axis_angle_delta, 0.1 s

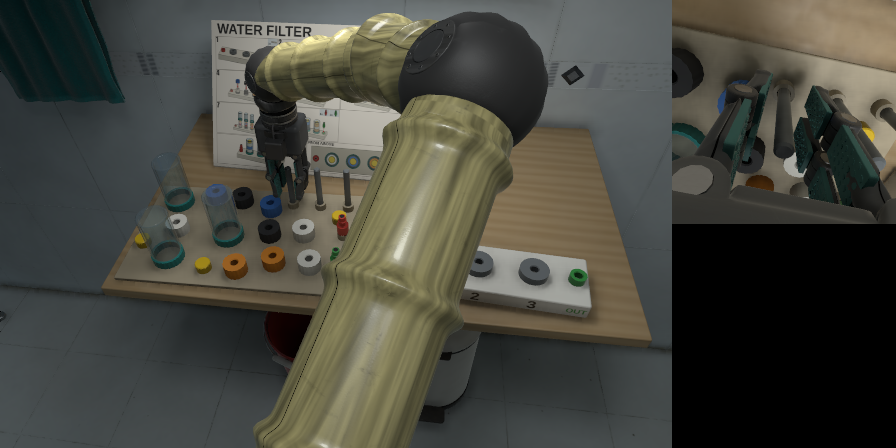R 812 68 67, -1 -1 -100, 14 -99 0, 32. Base. Camera 159 -322 722, 63 29 -72, 36 -93 -6

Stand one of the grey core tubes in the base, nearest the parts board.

position: 0.0 0.0 0.0; rotation: -0.39 -0.92 0.04 0.2; gripper: 0.7
base: 0.0 0.0 0.0
